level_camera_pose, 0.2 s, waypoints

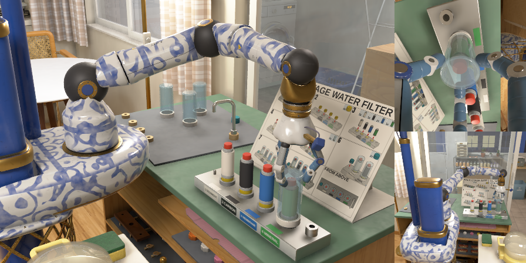R 207 497 933, 0 100 1, -98 0 18, 47, tips 0 -32 147, 27 16 146, -28 16 146. Base. Camera 659, 0 38 92, 100 1 0
R552624483500600501402500518047t500500500i500500500m500500500 B500500500

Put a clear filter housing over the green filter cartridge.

R552624483500600501407500536033t501517495i481487492m517489493
